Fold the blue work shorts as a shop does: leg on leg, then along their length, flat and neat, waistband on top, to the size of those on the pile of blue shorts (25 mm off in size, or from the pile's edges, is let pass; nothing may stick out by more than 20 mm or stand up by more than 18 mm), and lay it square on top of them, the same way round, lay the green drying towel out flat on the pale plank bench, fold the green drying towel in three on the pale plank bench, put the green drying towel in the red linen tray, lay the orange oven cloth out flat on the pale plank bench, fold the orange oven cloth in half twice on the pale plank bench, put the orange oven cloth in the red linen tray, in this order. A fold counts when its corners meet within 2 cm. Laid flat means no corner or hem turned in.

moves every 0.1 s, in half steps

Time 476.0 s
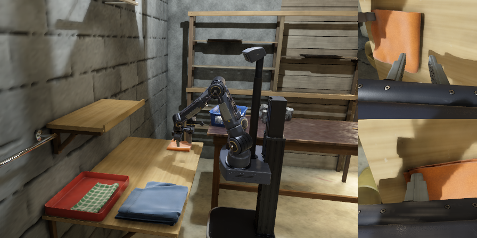C516 R523690751497598483483483403000e568574732 L502675708503586551480550416040e558573664

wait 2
R503492500
R503484500
R502476499
R500474500498500501516
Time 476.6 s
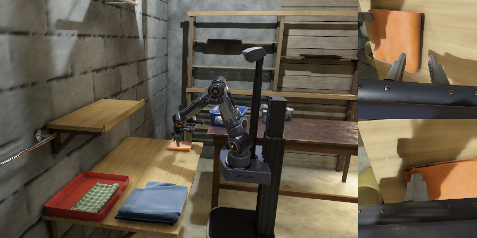C516 R523688751497598483483483403000e570573732 L502675709503586550480550416040e558573664

R501478502494500502500
R502488506487500503532
R502492512484500502500
R502492519484500502540
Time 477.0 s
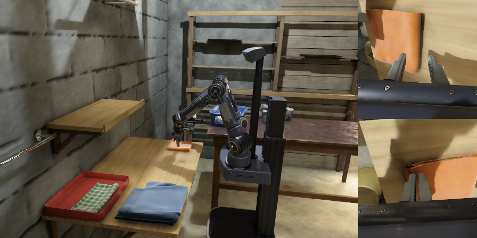C516 R523685752496597476483475405012e572571738 L502675709503586551480550416040e558573664

R503492526484500502535
R504492530484500502536
R504494537485500504500
R504496540485500504515e486510540
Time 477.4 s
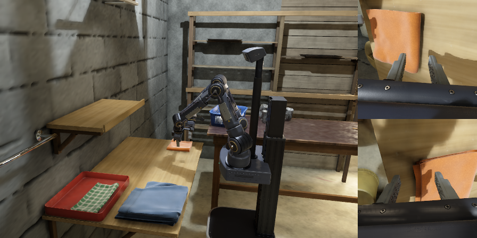C516 R524684759494593465484464408062e571572747 L502675709503586551480550416040e558573664

R503496536487500503500
R504498527491500502500
R502498516
R502498506498500501500
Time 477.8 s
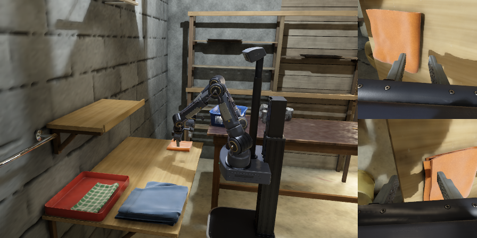C516 R524683764493591459484458411070e569573752 L502675709503586550480550416040e558573664

hold
hold
R495500494504500502500 L501502502497498502500
R488500489505502503496 L501506507494496505500
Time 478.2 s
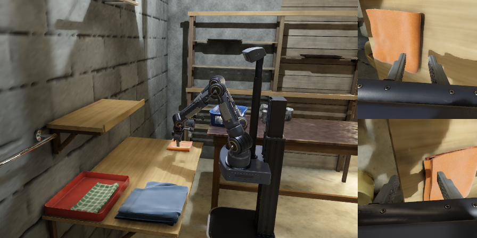C516 R524683765492591459485458410070e569573752 L502675709503587550480549415040e558573664

R481500482509504508500 L503512513492496509500
R474502480513504510494 L504516518490494510503
R471502477514504512500 L504518518490492510500
R471502477513504510497 L502518519489492512504
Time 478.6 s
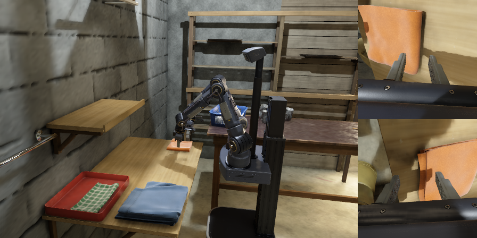C516 R519684761486593467485465408064e570572748 L502678712495590544480542412040e561573669

R473500478513504510500 L501518517489492512500
R470500478514504512500 L504518518487494510500
R473500478514506512500 L504518518487494510500
R473502478514504512496 L502516519489494512500
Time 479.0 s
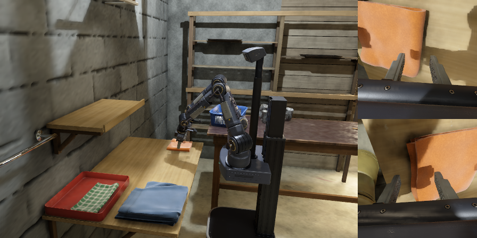C516 R513684757479594475484471405061e571571743 L502682715488592537482534408044e565575677

R478500482510504510500 L501512514490494510500
R483500485508502507500 L502508509493494508500
Re496502482
R498498497501500502500 L503500500
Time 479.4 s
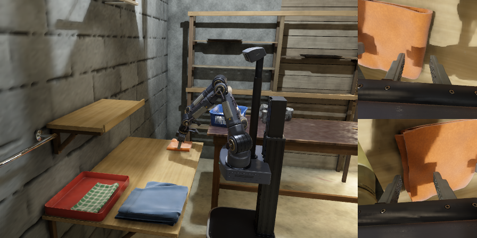C516 R509685754473595482484477404057e571571739 L502684718480593530484527405044e569576683

hold
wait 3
L503500500
hold
hold
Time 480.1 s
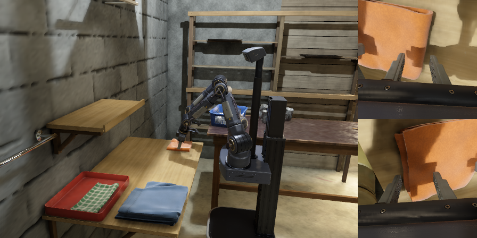C516 R508685754473594482484477404057e571571738 L503685719480593531484528405044e569576683

hold
R502504499 L502504499
R502510499502500499503 L502510499
R502516499 L502516499
R502520499503500500500 L502520499
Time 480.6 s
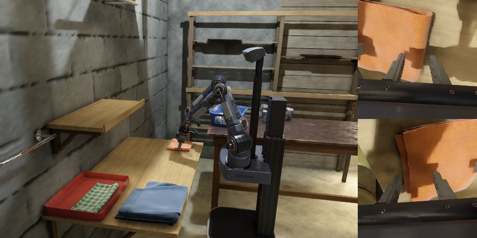C516 R508686754473595483484478404057e570572738 L503686719481593531484528405044e567577683

R503524500 L502522499
R503522498 L502522499
R502518499 L502518499
R502512499 L502512499
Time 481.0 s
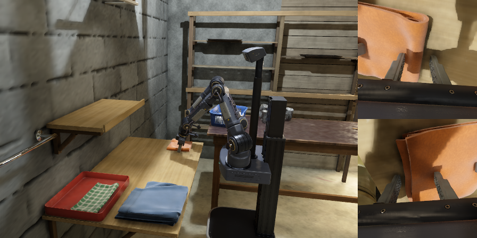C516 R509691754473595483484479404060e567574740 L503691718480593530484528405044e565578684

L502508499500500500503
L502508499499500498503
L502508499499500498503
R502506499500500500503
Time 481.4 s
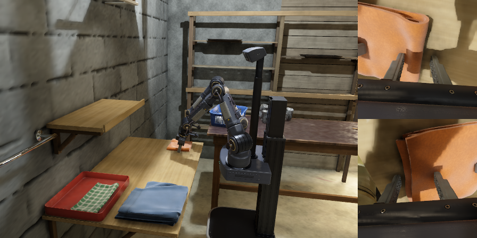C516 R509691754473595484484479404059e567574739 L503691719480593530484527405046e565579684

R502506499500500500503
R502506499499500498503
R502506499497500500503
R502506499498500501503
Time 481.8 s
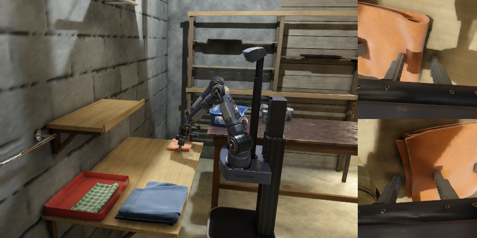C516 R509691753473595484484479404061e567574739 L503691719480593530484527405046e565579684

hold
hold
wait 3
R501506502499500498495 L500508497500500500497
hold
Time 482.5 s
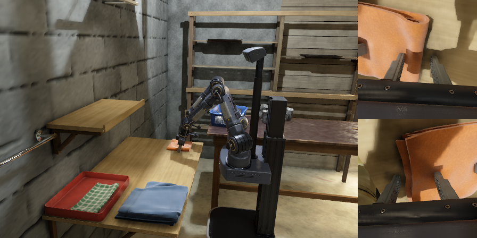C516 R509691753473595485484480403061e567574739 L503691719480593530484527405046e565579684

hold
hold
hold
hold
R501506494497500500495 L503508500503500500500
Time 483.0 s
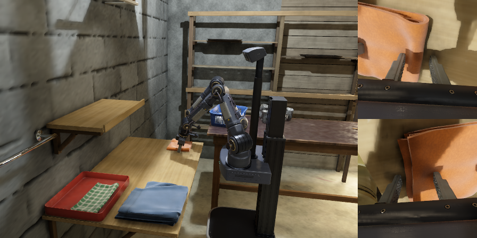C516 R509691754473595485483480403056e567574739 L503691718480593530484527405043e565579684

R499506493496500501500 L502508503504500499500
R501504492494500502495 L502508503506500498495
R500504490491500502500 L502508506506500498500
R498504491491500502495 L503508508507500499492
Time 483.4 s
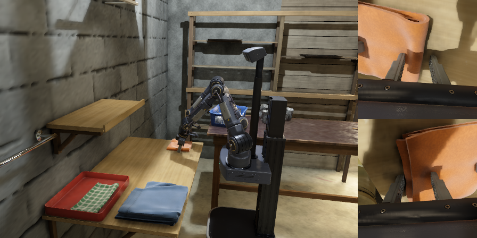C516 R509691753472594483483477404047e567574741 L503691718481593532484529406043e563578683

R498506488491498502500 L503508508509502498500
R498504488491498502495 L503508510510502497500
R497506487490500500500 L502506509509500498497e480502485
R497504490490500500495 L502508509510500500494e480502485
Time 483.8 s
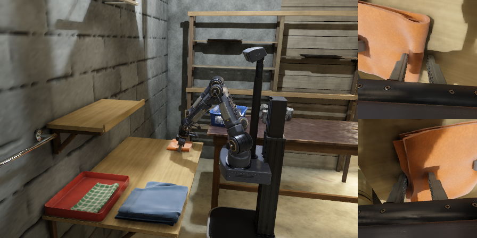C516 R509691752472593479484473405038e567574743 L503691718482592535484532407034e561578680

R497506487488498502500 L502508512512500498500
R497504490488500504495 L501506507512500498497
R497506487485500504500 L500508510512502498500
R498506488484500502494 L502508512513502497496
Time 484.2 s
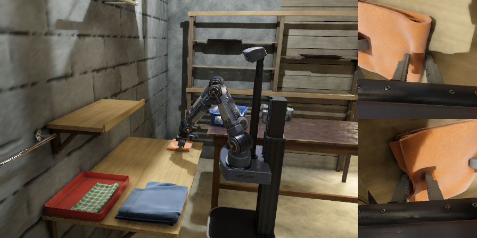C516 R508691751470591472484466407029e567574748 L503691719482589541485539409028e558577676

R497506487481498502500 L501508514515500496500
R497506490480498503495 L500508513516500498496
R496506485477500506500 L501508514517500499500
R497506490481500505490 L499508511514500499490
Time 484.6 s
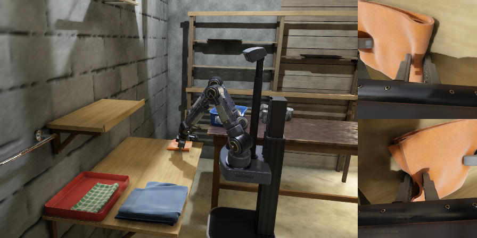C516 R508691750468586460485454412020e566576755 L503691720483586549486547413021e553577669

R497508487487500503500 L500510513512502498500
R498506491493500501494 L499506508507500499493
R498508491497500500494 L499508508504500502493
R500506497500500500495 L499506506501500502494
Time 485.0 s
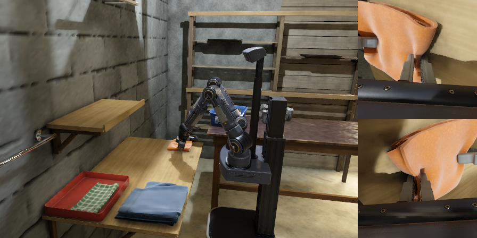C516 R508691749468583455485448416010e565577757 L503691721484583553486551415011e549578665

R500506497500500500495 L500506503500500500494
R500506497500500500495 L500508503500500500494
L500508503500500500500
hold
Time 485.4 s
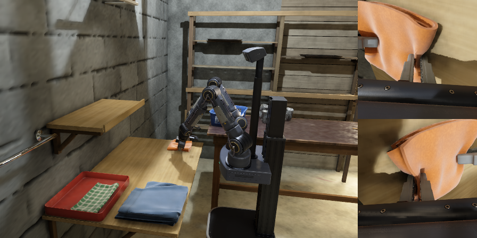C516 R508691749467583455485448416009e565577757 L503691722484583554485552416010e549578664

hold
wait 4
R500502497 L500502500
R500496497 L500496500
R502488496e506494488 L500488500
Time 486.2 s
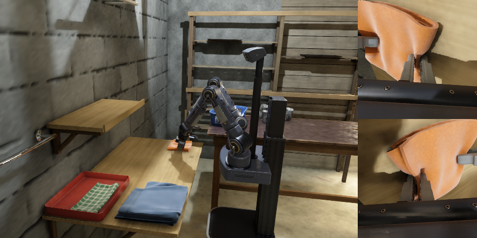C516 R508691749467583455485449415009e565576757 L503691722484583554485552416010e549578665

R502480496 L502482499
R500474497501500502500 L502476499497500502500
R502474499504500502500 L502474499497498502500
R502474499504502502500 L503474500495498504500
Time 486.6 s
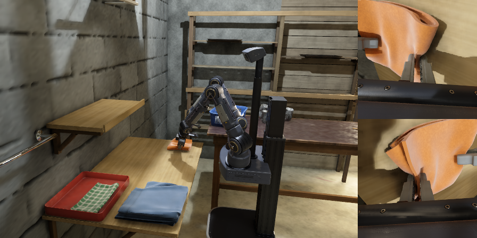C516 R507687748467584456485449415009e569574755 L503687722484583553485551415009e554576666

R502474496504502502500 L503474500
R501474494 L501474502497498502500
R501476494504500502500 L500476503497498502500
R500480497 L502480503497498502500
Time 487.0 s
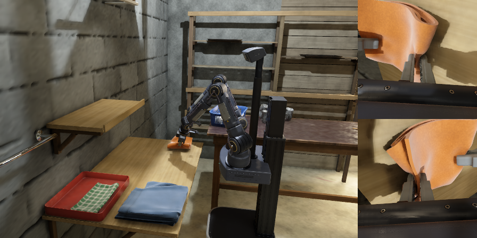C516 R507682748466584458485451414009e573571753 L503682722482584550485548414009e560573667

R502486496 L502486503497500502500
R502490499501502502500 L502492499
hold
hold
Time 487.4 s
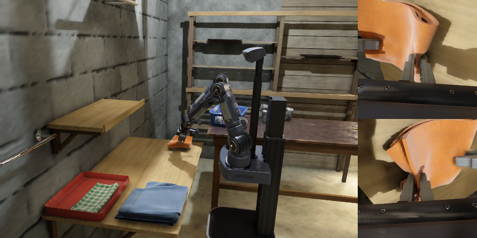C516 R508680748465585460485453413009e576570753 L503680723481585549485547413009e562572668

hold
hold
R496492495 L498490497
R491482492 L493480495500498503500
R486468488503500500500 L487470490
